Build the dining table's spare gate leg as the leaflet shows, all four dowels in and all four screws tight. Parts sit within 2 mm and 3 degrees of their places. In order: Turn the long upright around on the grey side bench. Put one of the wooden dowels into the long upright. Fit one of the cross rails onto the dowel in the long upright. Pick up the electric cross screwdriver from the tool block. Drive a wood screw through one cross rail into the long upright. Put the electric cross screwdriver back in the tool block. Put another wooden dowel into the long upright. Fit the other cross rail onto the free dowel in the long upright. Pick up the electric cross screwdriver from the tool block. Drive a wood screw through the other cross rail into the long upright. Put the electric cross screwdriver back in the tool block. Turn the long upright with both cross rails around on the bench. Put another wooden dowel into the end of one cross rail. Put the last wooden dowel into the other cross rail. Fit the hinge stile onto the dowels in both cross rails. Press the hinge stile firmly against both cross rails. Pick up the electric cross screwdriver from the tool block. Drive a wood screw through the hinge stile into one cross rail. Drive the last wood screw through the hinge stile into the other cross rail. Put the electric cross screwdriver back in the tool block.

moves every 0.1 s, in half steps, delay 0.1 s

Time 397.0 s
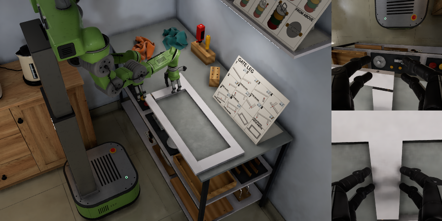C547 R506861637501600500544499410051t518464646i518531646m482531646r482469645e456781580 L455858616509598481457521588057t518536646i518463646m482464646r482537646e372792628

R499514499t500508500i500500499m500495500r500505500 L500518500t500496500i500505500m500505500r500495500
R499502499t500511500i500501500m500488500r500511500 L503516500t500496500i500505500m500505500r500495500
Rt500505500m500499500r500505500 L501514499t500496500i500505500m500505500r500495500
Rt500500499r500505500 L500514500t500496500i500505500m500505500r500495500
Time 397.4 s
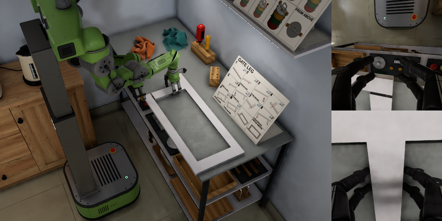C547 R506865637500600500544500410061t518463647i518540646m482537647r482462647e456782581 L455862616509598481457521588046t518531646i518469647m482469646r482531647e372794628

Rt500510498i500484498m500485497r500514497 L500512500t500496500i500505500m500505500r500495500
Rt500531490i500453485m500456483r500542484 L500508500t500496500i500505500m500505500r500495500
Rt500548477i500435464m500436461r500561462 Lt500496500i500505500m500505500r500495500
Rt500551471i500436457m500433452r500565453 Lt500496500i500505500m500504500r500495500
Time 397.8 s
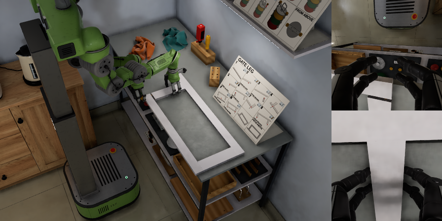C547 R506865637501600500544500410054t518466646i518536646m482536646r482466646e456782581 L455864616509598481457521588036t518526646i518474647m482475646r482526646e373795628

Ri500437458m500434453 Lt500496500i500505500m500504500r500495500
Rt500549473i500438460m500435455r500563456 Lt500496500i500505500m500504500r500495500
Ri500438461m500435456r500563457 L499500499t500496500i500505500m500504500r500495500
Ri500438462r500562458 Lt500496500i500505500m500504500r500495500
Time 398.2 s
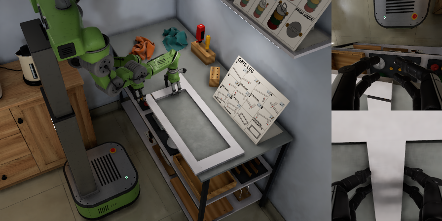C547 R506865637501600500544500410053t518467646i518535645m482535646r482467646e456782580 L455864616509598481457521588023t518520646i518481647m482480646r482519646e373795628

L503498500t500496500i500505500m500504500r500495500
R497500497t501548474i500439462m500436457 L506498500t500496500i500505500m500504500r500495500
L507498502t500496500i500505500m500504500r500495500
R496502496 L508498503t500496500i500505500m500504500r500495500
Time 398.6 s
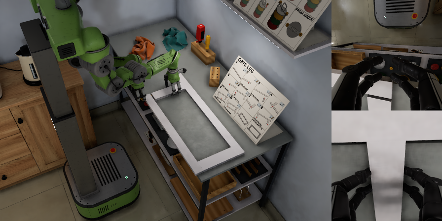C547 R506865637501600500544500410053t519467646i518535646m482535646r482467646e456782580 L456864616509598481457521588013t518515646i518487647m482485646r482514647e374795628

L511496503t500496501i500505500m500505500r500495500
R493504496 L514496506t500496501i500505500m500505500r500494500
R492506494 L517496506t500496500i500505500m500506500r500493499
L517494506t500494500i500505500m500507499r500492499
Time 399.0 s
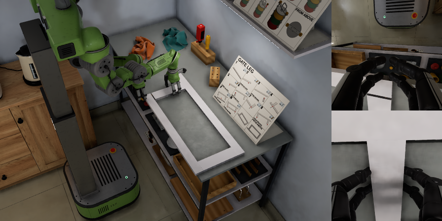C547 R506865637501600500544500410053t519467646i518535646m482535646r482467646e456782580 L457864617508598481457521588002t518510647i518492647m482486648r482512648e376795628

R489506494t499547475i500439463m500436458r500562459 L518494505500498497500t500495500i500503500m500508499
R489508494 L518494505t500495500m500509499
Lt500487494i500519490m500522490r500477489
Rm500437459 Lt501471481i500541470m500544469r500455468
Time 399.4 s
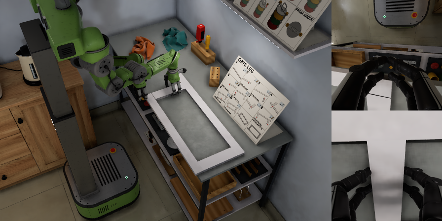C547 R506865637501600501544500410053t519467646i518535646m482535646r482467646e456782580 L458864618508598481457521588000t518506648i518494648m482489649r482511649e377795628

Lt501465473i500548457m500549457r500449456
Lt500457459i500554435m500554437r500447436
Lt500457459i500554434m500554437r500447436
R485508492 Lt500458460
R483508491 L514490503t500459461r500448437
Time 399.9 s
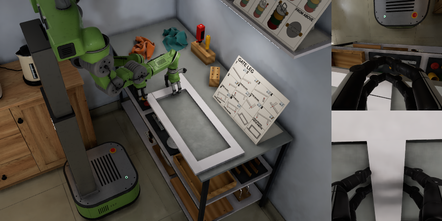C547 R506865637501600501544500410053t519467646i518535646m482535646r482467646e456782580 L458865618508598481456521588000t518502644i518494646m482494646r482503645e377795628

L517490503t500460462
R482510489
R479510489 L518488505
R479512489 Lt501460463
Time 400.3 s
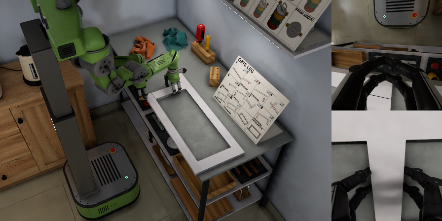C547 R506865637502600501544500410053t519467646i518535646m482535646r482467646e456782580 L459865618508598481456521588000t518502644i518494646m482494646r482503645e377795628

R478512488 L520488506
R476514486 L521486505t500460463
L522486506
R474514486 L522486506
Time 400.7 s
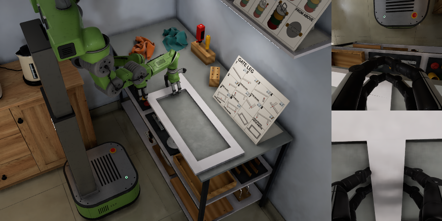C547 R506865637502600501544500410053t519467646i518535646m482535646r482467645e456782580 L459865618507598481457521588000t519502644i518494646m482494646r482503645e377795628

L522486506
R474516486
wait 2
R476514486
R478512488 L518488505
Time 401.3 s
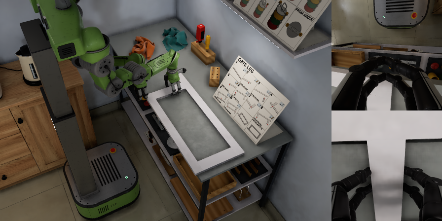C547 R506865637502600501544500410053t519467646i518535646m482535646r482467645e455782580 L459865618507598481457520588000t518502644i518494646m482494646r482503645e378795628

R482510489 L514490503
R486508491 L510492502
R490504493 L506494500
R493502496 L500496497
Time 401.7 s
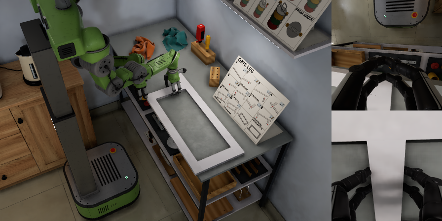C547 R506865637501600501544500410053t519467646i518535646m482535646r482467646e456782580 L459865618508598481456521588000t518502644i518494646m482494646r482503645e377795628

R497500497 L492496494
R499498499 L485492492t501461464i500555436m500553439r500448439
L479476489t501476481i500544462m500541464r500460464
Rt500538484i500449476m500447474r500551474 L482456489t500509500i500511491m500507493r500494493
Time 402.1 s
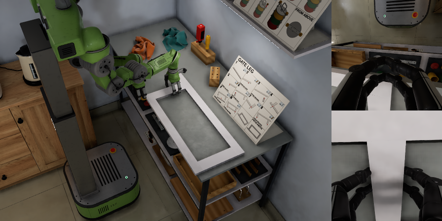C547 R506865637501600500544500410053t518467646i518535646m482535646r482467646e457781581 L457864617510598481456521587000t518502644i518494646m482494646r482503645e374795628

Rt500514497i500480496m500479496r500520496 L488434492t500542503i500465501m500462501r500539502
Rt500499500i500500501m500500501r500500501 L493422496t500542503i500456502m500458502r500545502
Rt500499500i500501500m500501500r500499500 L497426497t500533501m500462502
R499496499t500498500i500501500m500501500r500499500 L499438499r500520499e507486499
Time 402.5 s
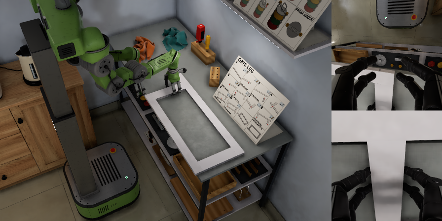C547 R506865637501600500544500410057t518464646i518538646m482538647r482465646e457781581 L455848616510598481456521587069t519545647i518460648m482459648r482541648e371789628

R497480497t500499500i500501500m500501500r500499500 L500464500
R497458497t500495500i500504500m500504500r500495500
R493436496t500488500i500512500m500511500r500487500 Lm500499500
R489424494i500509500m500510500r500488500
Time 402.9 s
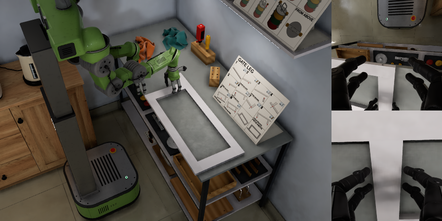C547 R506859636501600500544500410063t518461646i518540646m482540647r482462646e456780580 L455843616510598481456521587079t518548647i518453647m482453646r482548647e372788628

R485418492m500506500r500493500e485480487
R482418492t500498501
R483430491
R488446492
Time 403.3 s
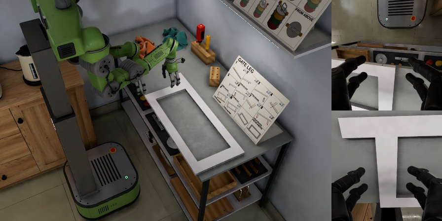C547 R503843635501600501544500410080t518452646i518548646m482548647r482452647e452776576 L455843616510598481456521588079t518548647i518453647m482452646r482548646e372788628

R493470496 L499498499
hold
R499498499
hold
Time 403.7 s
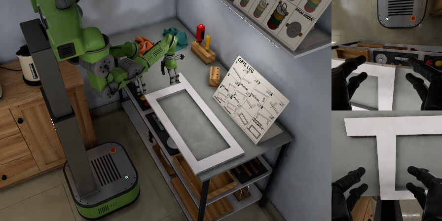C547 R502837634501600500544500410080t518452647i518548646m482548647r482452646e451773575 L455843616510598481456521587079t518548647i518453647m482452646r482548646e372788628

B500500499
B503496491
B508489477
B514480461
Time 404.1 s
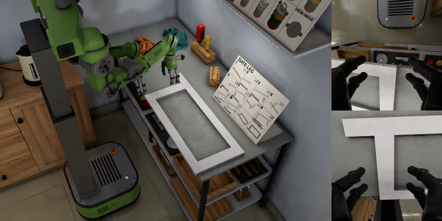C547 R505837631501600500542499409080t518452647i518548646m482548647r482452646e453773573 L457843614509598481459522589079t518548647i518453647m482452646r482548646e375788627

B519473447
B522468437
B524465430
B524464428
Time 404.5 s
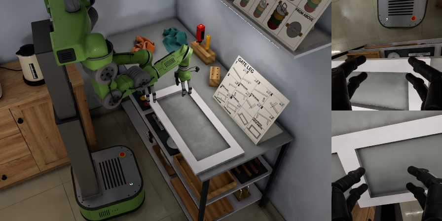C547 R524838605501600500528500404080t518452647i518548646m482548647r482452646e462773558 L474843595506598480472521594079t518548647i518453647m482452646r482548646e392788623

B523465431
B521469438
B517475449
B513482463
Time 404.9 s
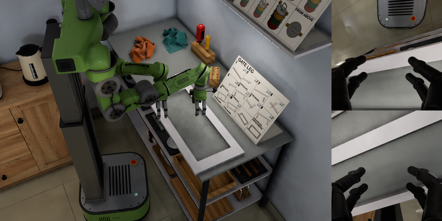C547 R542837564500600500507500400080t518452647i518548646m482548647r482452647e473773529 L492843565502598479493521598079t518548647i518453647m482452646r482548646e419788608

B507490479
hold
hold
hold
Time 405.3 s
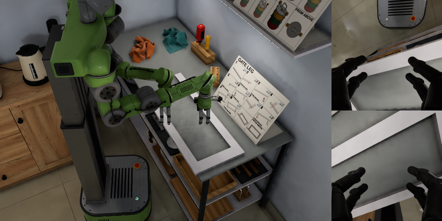C547 R544837557501600500503500400080t518452647i518548646m482548647r482452647e474773524 L494843560501598479496521598079t518548647i518452647m482452646r482548646e423788605

hold
hold
hold
hold
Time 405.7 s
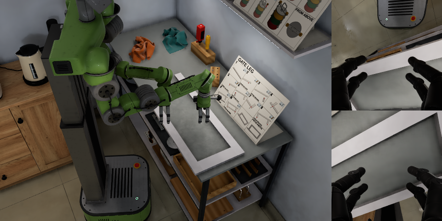C547 R544837558501600500504500400080t518452647i518548646m482548647r482452647e474773525 L494843560501598479496521598079t518548647i518452647m482452646r482548646e423788605

hold
hold
R500492470502494493500t500498500i500503500m500503500r500497500 L527496511494488500500t500503500i500497500m500497500r500503500
R505488432503486489500t500495500i500505500m500505500r500495500 L562494522490476501500
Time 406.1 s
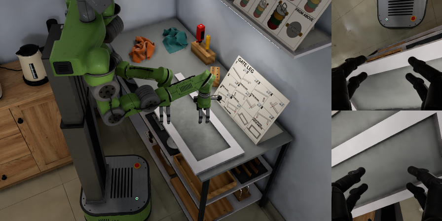C547 R544837557501600500504500400080t518452647i518548646m482548647r482452647e474773525 L494843560501598479496521598080t518548647i518452647m482452646r482548646e423788605

R508486397505478482500i500505500m500505500r500495500 L592492531487466501500t500502500
R510482376505472479500 L609490538484458501500
R510480362505470476500 L620488544482452501500
R511478359507470475500 L621486551480448499500
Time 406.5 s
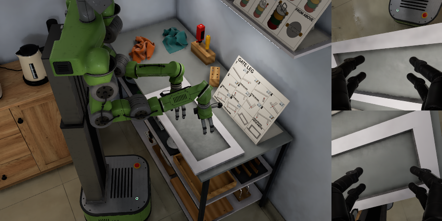C547 R547834535514599506521502402090t518447647i518552646m482552647r482447647e465778514 L515842567506595469470531590084t518550647i518450647m482450646r482550647e433789602

R509480363505470476500e462528453 L611486566479446498500e541498503
R510480370505472476500 L598486584479444498500
R507484390504476480500 L579486602477442499500
R506486415502482485500 L565484614476440498500
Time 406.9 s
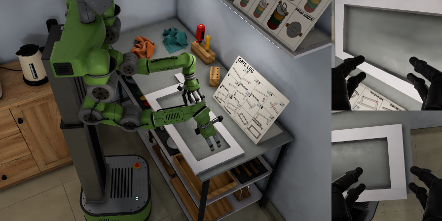C547 R550830507529594515541502409090t518447647i518553646m482553647r482447647e456783504 L537839582520589459439544566085t518550647i518450647m482450646r482550647e447788604

R502492452500490492500 L552488621475440496500
L544486623475440496500
L533488623472440496500
L521486622472440496500
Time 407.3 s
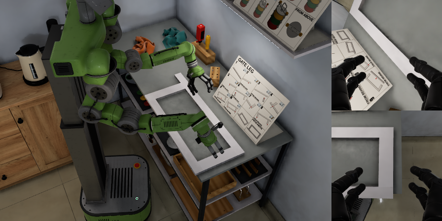C547 R551828499533593518547500412090t518447647i518553646m482553647r482447647e455784501 L549836610542579455418554520085t518550647i518450647m482450646r482550647e451787612

L511488621473440495500
L507486619472440493500
L504486616472442493500
L500486615471442492500
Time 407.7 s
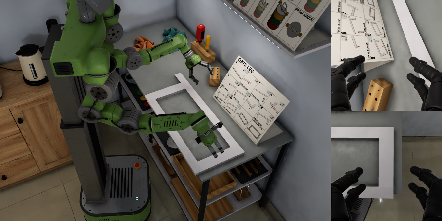C547 R551828499533593518547500412090t518447647i518553646m482553647r482447647e455784501 L552833635562568462422556474085t518550647i518450647m482450646r482550647e448788617

L496488613471442492500
L492488612471442489500
L491486610472442488500
L486488608471444486500
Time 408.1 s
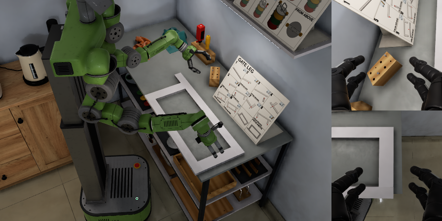C547 R551828499533593518547500412090t518447647i518553646m482553647r482447647e455784501 L552830659579557477445551434085t518550647i518450647m482450646r482550646e446789621

L482488607471444486500
L479486607471444483500
L477486607471444481500
L474488604472446479500
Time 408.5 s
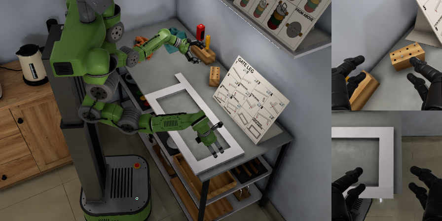C547 R551828499533593518547500412090t518447647i518553646m482553647r482447647e455784501 L549827680589546496476539411085t518550647i518450647m482450646r482550646e444790623

L467486599472446479500
L461486596474446478500
L456488593475446477500
L456490590477448475500
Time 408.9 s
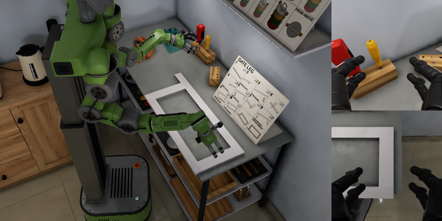C547 R551828499533593518547500412090t518447647i518553646m482553647r482447647e455784501 L542825702591534523516521404085t518550647i518450647m482450646r482550646e442792625

L467496582478454477500
L483502570482464481500
L502508552489476488500
L513514534495486494500
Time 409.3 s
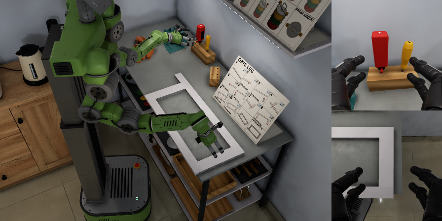C547 R551828499533593518547500412090t518447647i518553646m482553647r482447647e455784501 L537824720586525545547501412085t518550647i518450647m482450646r482550646e442793628

L512510516
hold
hold
hold
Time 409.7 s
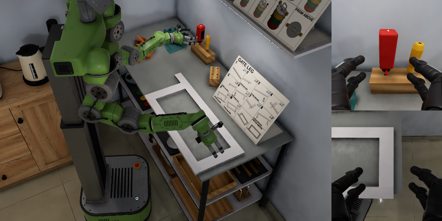C547 R551828499533593518547500412090t518447647i518553646m482553647r482447647e455784501 L538826723584525547549500413085t518550647i518450647m482450646r482550646e444793630

hold
hold
R500500497 L500498497
hold
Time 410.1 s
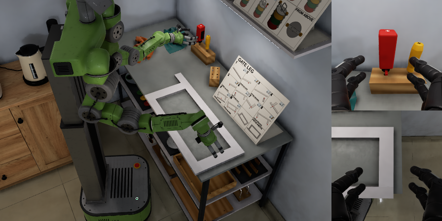C547 R551828499533593518547500412090t518447647i518553646m482553647r482447647e455784501 L538826723584525547549500413085t518550647i518450647m482450646r482550646e444793630

L500496497
hold
hold
L505504506500498500500t500496500i500502500m500503500r500497500
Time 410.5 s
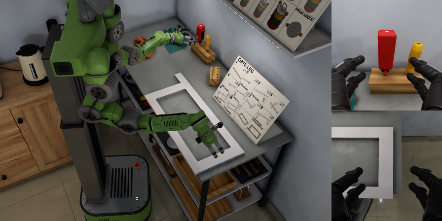C547 R551828499533593518547500412090t518447647i518553646m482553647r482447647e455784501 L539826722584525547549500413085t518550647i518450647m482450646r482550646e444793630

L515508513501496499500t500493500i500504500m500505500r500495500
L525510521t500494500m500505500r500495500
L529512522500498500500t500497500i500504500m500505500r500495500
L532510522500498500500i500504500m500505500r500495500
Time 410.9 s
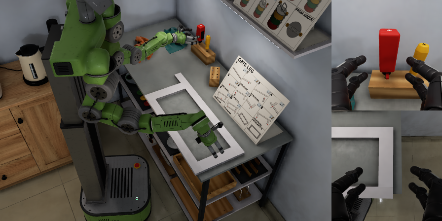C547 R551828499533593518547500412090t518447647i518553646m482553647r482447647e455784501 L543828726584524549550500414075t518544647i518453647m482454646r482546646e447794633

L532506519i500504500
L531502518500498500500t500498500i500503500m500502500r500498500
L526500516t500490499i500515498m500516498r500484498
L522500512t500498500i500501500m500501500r500499500
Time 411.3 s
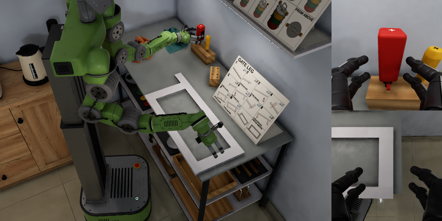C547 R551828499533593518547500412090t518447647i518553646m482553647r482447647e455784501 L550829731583524550551500414070t518543647i518457647m482458646r482542646e453793639

L515500508m500497500r500502500
L508498503
hold
Lr500502500
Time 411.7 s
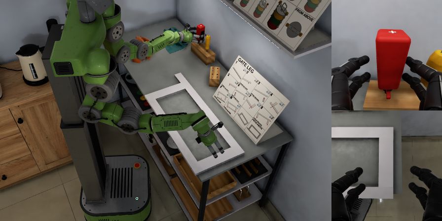C547 R551828499533593518547500412090t518447647i518553646m482553647r482447647e455784501 L553830732583524550552500414067t518542647i518458647m482458646r482541646e456792642

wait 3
Lt500494500i500505499m500506500r500494500
Lt500489500i500511499m500511500r500489500
Lt500488500i500512500m500512500r500488500
Lt500488500i500512500m500512500r500488500
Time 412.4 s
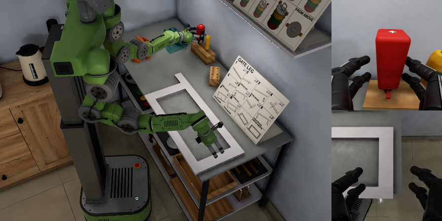C547 R551828499533593518547500412090t518447647i518553646m482553647r482447647e455784501 L553830732583524550552500414053t518534647i518465646m482465646r482535646e456792642

Lt500495499i500507499m500507499r500493499
Lt500478492i500531489m500531489r500469489
Lt500462480i500551469m500551470r500449469
Lt500453469i500560451m500559452r500440451
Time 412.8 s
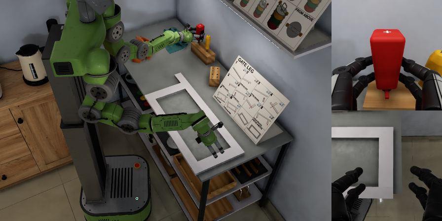C547 R551828499533593518547500412090t518447647i518553646m482553647r482447647e455784501 L553830732583524550552500414036t518526646i518473646m482474645r482526646e456792642

Li500559452m500558453r500441452
Li500559453
Lt500456471r500442454
Lt500456472
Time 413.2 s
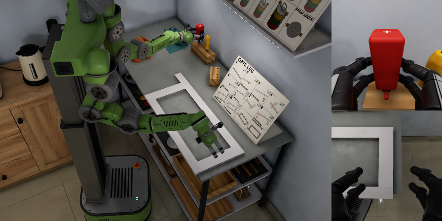C547 R551828499533593518547500412090t518447647i518553646m482553647r482447647e455784501 L553830732583524550552500414034t519524644i518474645m482474645r482525645e456792642

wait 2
L496492498
L496480498
L496462498
L497446497
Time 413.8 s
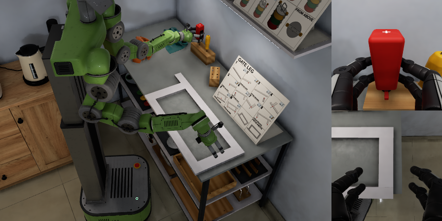C547 R551828499533593518547500412090t518447647i518553646m482553647r482447647e455784501 L553827732583524550552500414034t519524644i518474645m482475645r482525645e455791641

L497442497
L497440497
L496440496
Re503502500 L490440493e493464493
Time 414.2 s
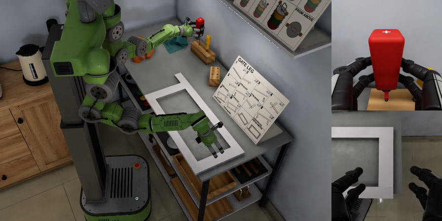C547 R551828499533593518547500412090t518447647i518553646m482553647r482447647e455784501 L552816732583524550552500414034t519524644i518474645m482474645r482525645e454785640

L481436488
L467432479
L458438473
L460444475
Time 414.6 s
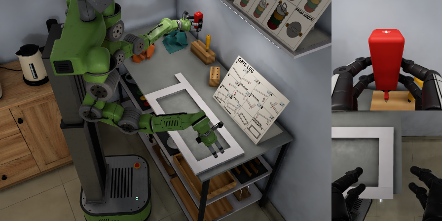C547 R551828499533593518547500412090t518447647i518553646m482553647r482447647e455784501 L548805729583524550552500414034t519524644i518474645m482474645r482525645e451779637

L471460481
L486480491
hold
hold
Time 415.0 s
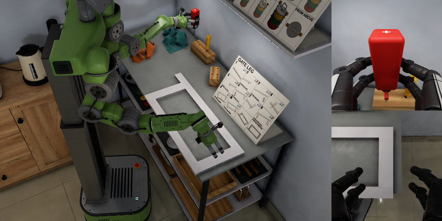C547 R551828499533593518547500412090t518447647i518553646m482553647r482447647e456784501 L543799726583524550552500414034t519524644i518474645m482474645r482525645e447777632

hold
L507496472500508500500
L516496444500516500500
L527496417501526499500
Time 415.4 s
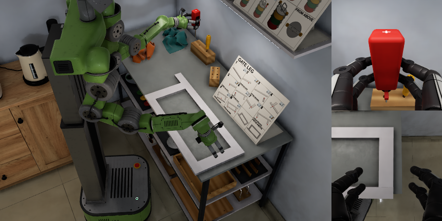C547 R551828499533593518547500412090t518447647i518553646m482553647r482447647e455784501 L545799721586524546547500412034t519524644i518474645m482474645r482525645e446777630

L536498401501532499500e494520476
L542498390500534500500e497518476
L542498387500536500500
L542496387499536499500
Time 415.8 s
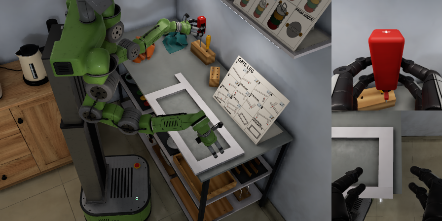C547 R551828499533593518547500412090t518447647i518553646m482553647r482447647e456785501 L553799702593524528529500404034t519524644i518474645m482474645r482525645e445780626

L542498387499538499500
L542498387500538500500
L542498387500538500500
L544498385500536500500
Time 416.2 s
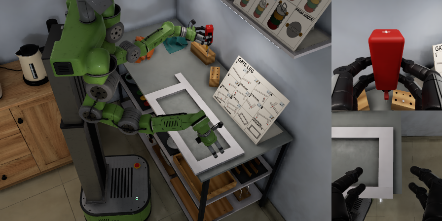C547 R551828499533593518547500412090t518447647i518553646m482553647r482447647e456785501 L563799676597524500500500400034t519524644i518474645m482474645r482525645e447782622

L542498390499536499500
L537504402499532499500
L530514420500526500500
L519528447500518500500
